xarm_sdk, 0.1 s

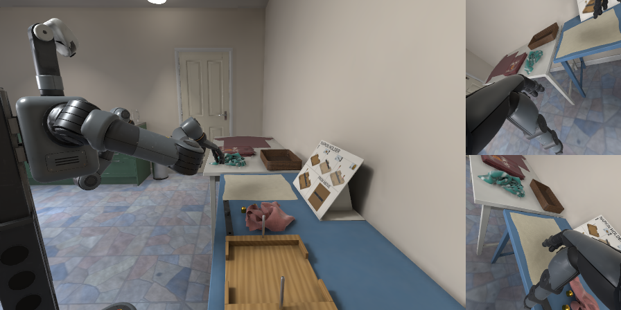R 619 -48 182, 0 0 -100, 100 0 0, 96, tips 17 -13 122, 29 106 124, 6 107 125, -18 107 121. L 427 308 224, 0 0 -100, -100 0 0, 96, tips 17 13 122, 29 -106 123, 6 -107 125, -18 -107 121. Base. Camera -8 -942 502, 64 73 -25, 75 -66 0
right.set_servo_cartesian([618.7, -48.3, 181.9, -179.9, 0.2, 90.0])
right.set_gripper_position(850)
right.move_thumb(16.8, -12.7, 121.9)
right.move_index(29.1, 105.9, 123.5)
right.move_middle(5.6, 107.0, 124.6)
right.move_ring(-18.0, 106.8, 121.1)
left.set_servo_cartesian([426.5, 307.8, 224.2, 180.0, -0.1, -90.0])
left.set_gripper_position(850)
left.move_thumb(16.9, 12.7, 121.9)
left.move_index(29.1, -106.0, 123.5)
left.move_middle(5.6, -106.9, 124.6)
left.move_ring(-18.0, -107.0, 121.0)
base.move(0.0, 0.0, 0.0)

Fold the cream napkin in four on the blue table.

right.set_servo_cartesian([617.6, -51.6, 182.8, -180.0, 0.0, 90.0])
left.set_servo_cartesian([426.1, 305.7, 225.1, 180.0, 0.0, -90.0])
base.move(3.0, 0.0, 0.3)
